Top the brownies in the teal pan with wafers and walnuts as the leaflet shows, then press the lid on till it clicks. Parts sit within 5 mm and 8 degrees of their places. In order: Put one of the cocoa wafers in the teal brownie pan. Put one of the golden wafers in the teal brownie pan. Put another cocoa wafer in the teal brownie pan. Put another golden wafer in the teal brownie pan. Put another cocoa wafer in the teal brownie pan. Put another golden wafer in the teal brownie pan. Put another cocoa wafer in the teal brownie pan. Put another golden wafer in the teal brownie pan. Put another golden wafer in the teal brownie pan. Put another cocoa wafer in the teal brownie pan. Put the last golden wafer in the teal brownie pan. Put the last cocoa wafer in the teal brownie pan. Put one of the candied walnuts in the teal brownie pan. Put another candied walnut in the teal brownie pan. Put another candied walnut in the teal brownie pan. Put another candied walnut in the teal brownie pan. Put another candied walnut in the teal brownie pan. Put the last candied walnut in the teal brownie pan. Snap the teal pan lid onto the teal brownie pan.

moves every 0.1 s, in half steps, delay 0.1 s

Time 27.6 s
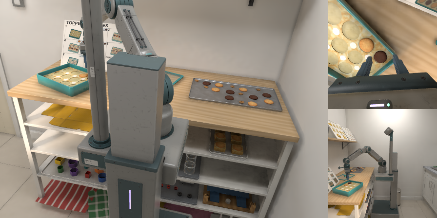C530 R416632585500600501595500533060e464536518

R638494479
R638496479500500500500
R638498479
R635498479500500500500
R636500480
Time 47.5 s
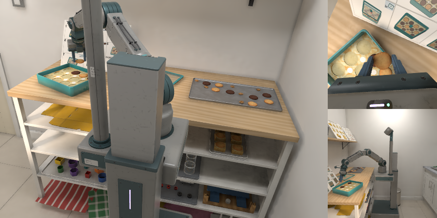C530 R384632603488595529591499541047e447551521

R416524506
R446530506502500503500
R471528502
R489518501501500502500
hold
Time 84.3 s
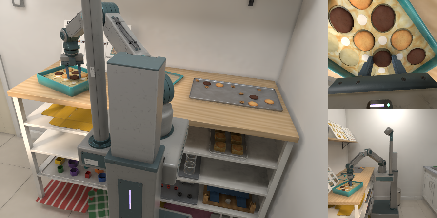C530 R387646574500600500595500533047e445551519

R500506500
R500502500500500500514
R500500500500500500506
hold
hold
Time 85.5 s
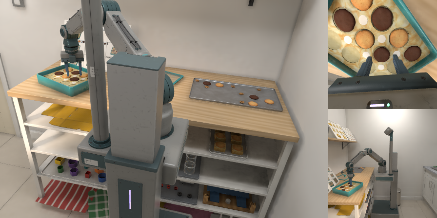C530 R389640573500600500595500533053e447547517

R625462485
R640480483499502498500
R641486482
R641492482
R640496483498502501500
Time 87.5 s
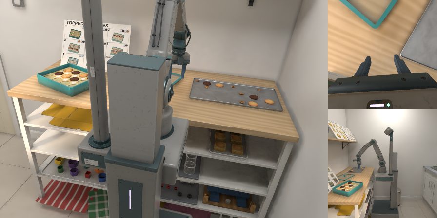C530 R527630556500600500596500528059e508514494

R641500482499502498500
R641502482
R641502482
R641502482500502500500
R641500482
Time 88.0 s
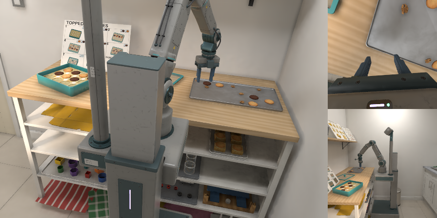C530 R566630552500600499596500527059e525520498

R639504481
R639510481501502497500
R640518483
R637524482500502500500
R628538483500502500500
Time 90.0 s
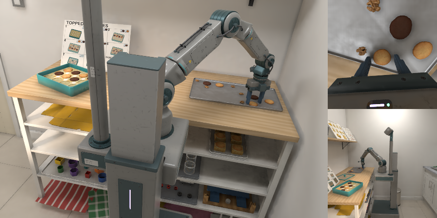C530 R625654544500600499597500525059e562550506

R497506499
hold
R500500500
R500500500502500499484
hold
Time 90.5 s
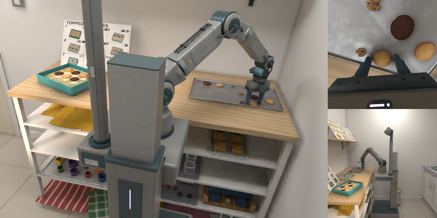C530 R625654544500600500597500525049e562550506

R502500499
hold
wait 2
R498476501
R494452501
R476426502e465456495
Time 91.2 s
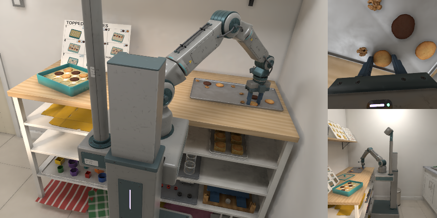C530 R625653544500600500597500525048e561549505

R450416505
R416420511
R388434513499498503500
R370454514499496503500
R364468515
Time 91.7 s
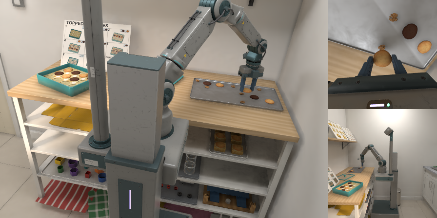C530 R610635545500600501597499525048e547533502

R361480514498496501500
R361488514
R361494514500496500500
R361496514
R359498515501496502500
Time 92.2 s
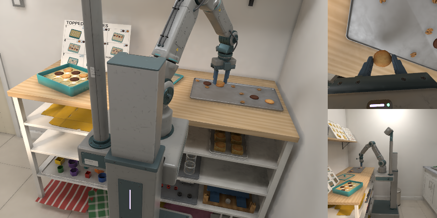C530 R571630549501600500596499529048e523518496

R359498515
R361498514499496503500
R361498514
R359500515498496501500
R359500515
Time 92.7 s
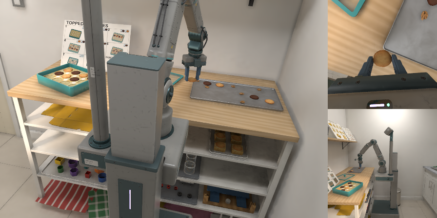C530 R539630552500600500595500531048e511514493

R361498514501496502500
R361498514
R360498513501496502500
R358500514
R359500515498496501500
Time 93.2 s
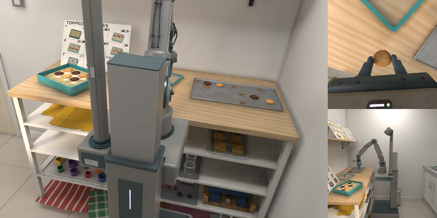C530 R500629556500600501594500534048e498512492

R361500514
R361500514
R360500513501496502500
R360498513
R361498514501496502500
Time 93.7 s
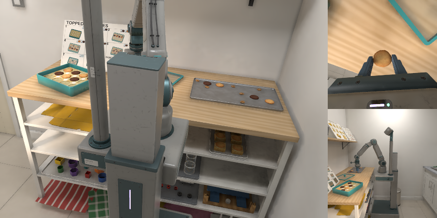C530 R468629560500600500593500536048e489515496

R361500514
R360502513501496502500
R360502513
R361504514500496500500
R367510513
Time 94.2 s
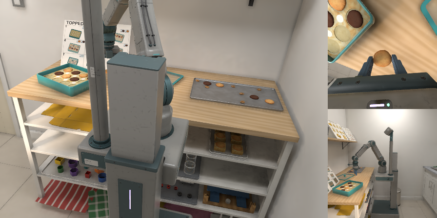C530 R429629563500600500592500539048e471524506

R376518513
R398524510501498502500
R419530507
R448534506
R473532501
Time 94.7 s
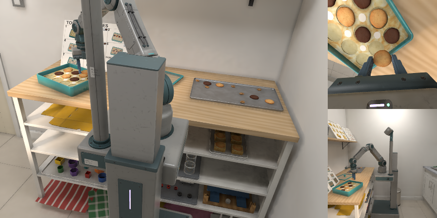C530 R402635566500600500591500540048e457536513

R492520502
hold
hold
R502500499
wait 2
R500516496500498500500
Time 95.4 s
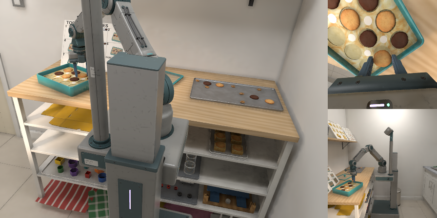C530 R400638566500600500592500540048e456537514

R501534493
R502542495
R502536499
R500524500500500500500
R500514500
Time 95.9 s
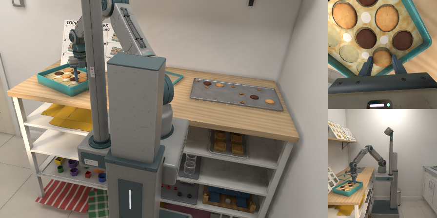C530 R400646566500600500591500541048e454540516

R500506500
R500500500500500500514
R500500500500500500506
hold
hold
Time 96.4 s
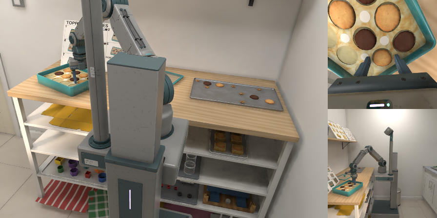C530 R400647565500600500591500541053e453540516

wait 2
R501478502
R507454501
R531434498
R562432495500504500506
R597446496500506500500
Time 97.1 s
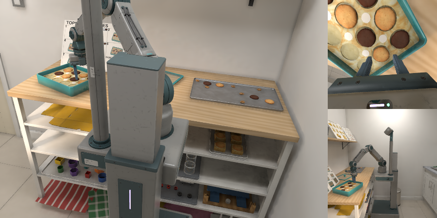C530 R402640565500600500591500541054e456536513

R623462494500508500500
R638480496500508500500
R639486495501510502500
R638494493500510500500
R640496492502510499500
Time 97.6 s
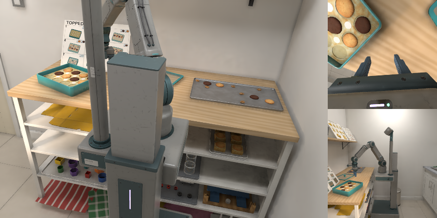C530 R436631564499600501594501534060e478520504

R641498494502510499500
R639498494502510499500
R639500495500510500500
R639500494500510500500
R641500494502510499500
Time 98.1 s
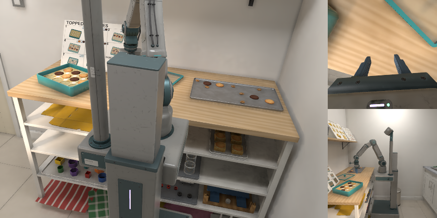C530 R471631562499600502597501526060e492515497

R640500492502510499500
R640500492502510499500
R639500495500510500500
R641500494500510500500e535500501
R641502494502510499500
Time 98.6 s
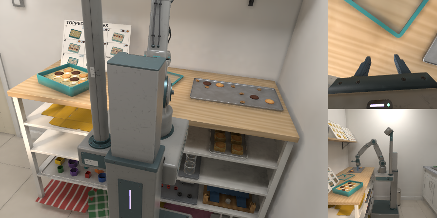C530 R503631561499600504598501518060e501513494

R638502493502510499500
R640500492501510497500
R641500494502510499500
R641500494502510499500
R639502495502510499500
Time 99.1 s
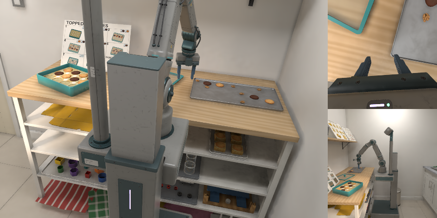C530 R542631559499600505600501508060e515516497

R638502493502510499500
R638502493502510499500
R640500492502510499500
R640500492502510499500
R638502493502510499500
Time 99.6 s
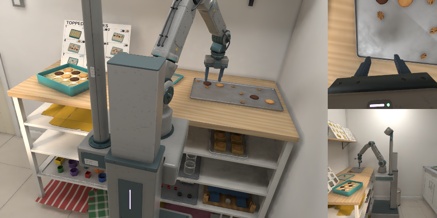C530 R578631557499600506600501500060e531524501

R638502493502510499500
R638504493502512499500
R640506492502512499500
R638510493502510499500
R638518493502510499500
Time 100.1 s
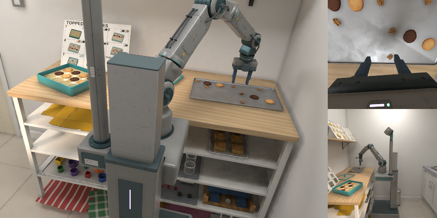C530 R613632556500600507600501490060e551539505

R635526495502510499500
R626538495502508499500
R613548496502508499500
R585560496501506497500
R558564497501506497500
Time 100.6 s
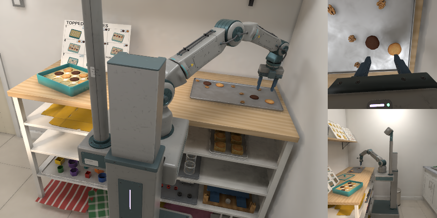C530 R645640554500600508598501483060e572567507

R530556499
R512542500
R501524502
R499508503502500499500
hold
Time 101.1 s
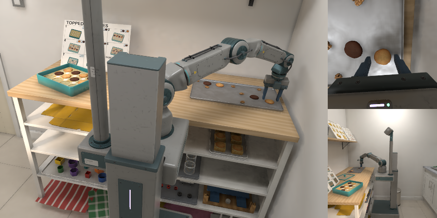C530 R651651554501600508598500481060e575575507

hold
R501506497
R502514495
R500516496
R499510498
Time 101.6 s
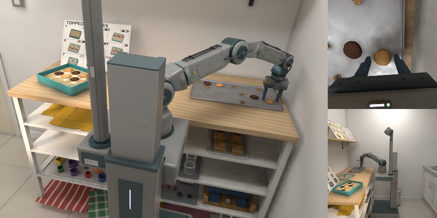C530 R651653554501600509598500481060e575576507

R500504500
R500502500
hold
R500500500500500500483
hold
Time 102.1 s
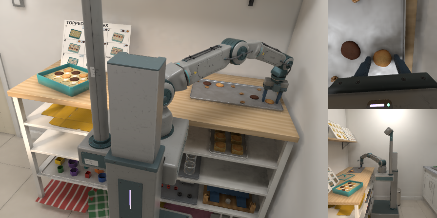C530 R651654553501600509598500481060e575576507

hold
hold
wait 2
R498478501
R494452501
R473426501501498497500
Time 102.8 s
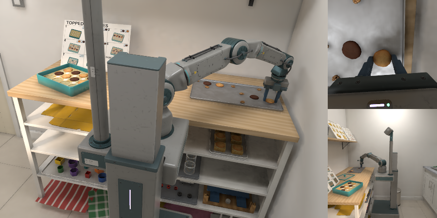C530 R650650554501600509598500481048e575573506

R446416503500496500500
R412420506500494500500
R386438510500494500500
R368458510500494500500e407384498
R361470510500492500500e407402495
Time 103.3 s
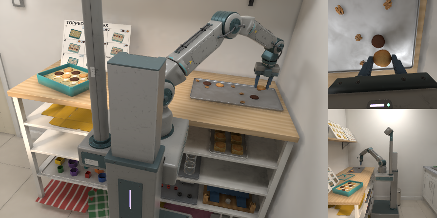C530 R631634555502599510599499485048e562550505

R361482510501492502500e412416490
R359488511501492502500
R359494511499492503500
R359498511498490501500
R359500511500490500500
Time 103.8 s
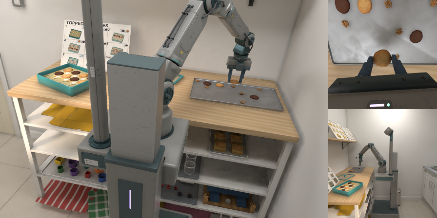C530 R595630557501599511600500492048e540529503

R359500511503492501500
R359500511501492502500
R361500510501492502500
R359500511500490500500
R359498511501490502500
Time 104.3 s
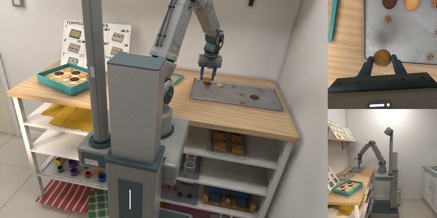C530 R556631560501599512600499500048e519517497

R359498511501492502500
R361500510501492502500
R359500511500492500500
R359500511500492500500
R359500511503490501500
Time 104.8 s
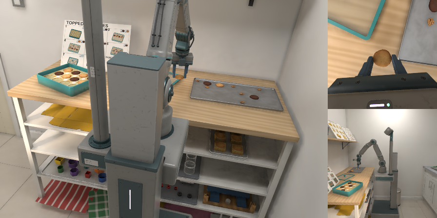C530 R524631562500599512600499507048e508514494

R359500511503490501500
R359500511501492502500
R359500511501492502500
R359500511501492502500
R360500508501490502500
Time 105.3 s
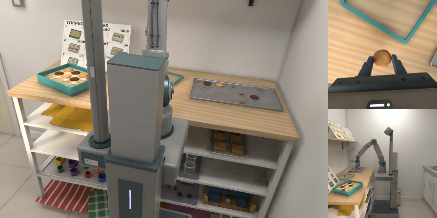C530 R488631565499599514599499514048e496513493

R358502509501490502500
R359502511501492502500
R359502511501492502500
R359500511503492501500
R358500509503490501500
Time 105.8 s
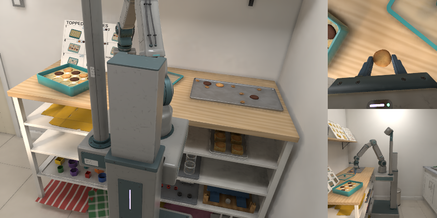C530 R449631568497599515597500522048e480517499

R360500508501490502500
R361502510501492502500
R361502510501492502500
R359502511503492501500
R359502511503492501500
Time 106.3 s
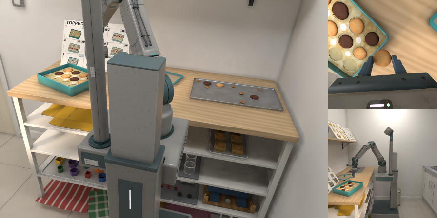C530 R417631570496599515596500529048e467524504

R361502510503492501500
R361502510501490502500
R360502508501490502500
R361504510501492502500
R365510510503492501500
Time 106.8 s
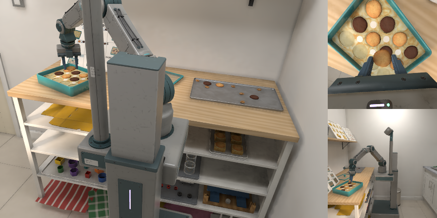C530 R377632573494599515593499537048e443544511

R375514511503492501500
R395522509
R417526508501496502500
R447532505
R471530502
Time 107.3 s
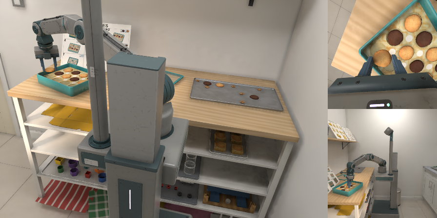C530 R353638574494599516591499541048e427571514

R489520501
hold
R500500500501500502500
hold
hold
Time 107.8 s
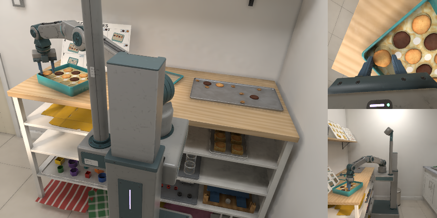C530 R351640575493598516591500541048e426573514

R502502508
R502506512500502500500
R501514511
R500520504
R500522500
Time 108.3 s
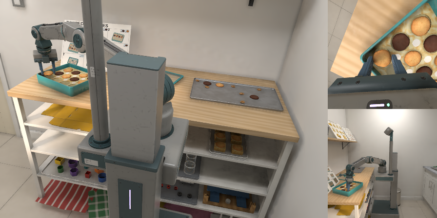C530 R351643576493598516591500540048e426576515

R502522499
R500516500
R500512500
hold
R502502499500500500514
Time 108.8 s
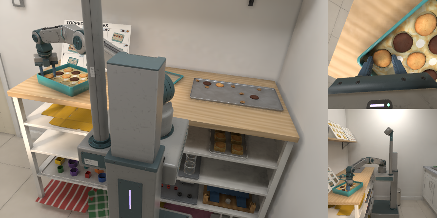C530 R351647576493598516591500540048e426578515

R500500500500500500506
hold
hold
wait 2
R501476497
R507452496
